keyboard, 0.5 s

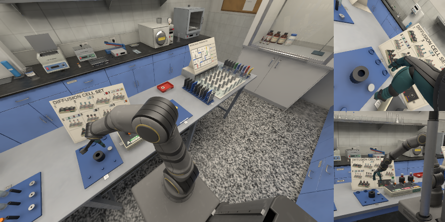R -368 558 293, 1 100 -1, -80 2 59, 72, tips 13 -3 104, 18 81 105, 3 81 105. Base. Camera 697, 0 73 68, 100 0 0

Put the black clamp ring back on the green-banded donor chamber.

> a22 f57 s23 e12
